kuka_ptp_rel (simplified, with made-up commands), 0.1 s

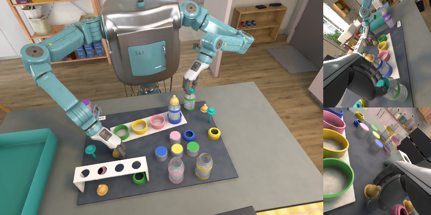R joints 107 49 -121 88 107 -28 -17, 586 -241 26, 0 0 -100, 70 72 0, 40, tips 15 19 124, 21 75 126, 4 75 125. L joints 64 52 -47 130 75 -76 7, 424 138 135, 0 0 -100, -50 87 0, 21, tips 16 -28 124, 21 -63 125, 4 -64 126. Torso joints 237. Base. Camera 1061 -136 734, -68 14 -72, 25 97 -5

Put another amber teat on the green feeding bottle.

R: GRIP(29.7)
R: SET_index({index_x 0.0, index_y -1.8, index_z 0.0})
L: GRIP(42.5)
L: SET_thumb({thumb_x 0.0, thumb_y 13.0, thumb_z 0.0})
L: SET_index({index_x 0.1, index_y -12.0, index_z 0.1})
L: SET_middle({middle_x 0.1, middle_y -11.1, middle_z 0.0})
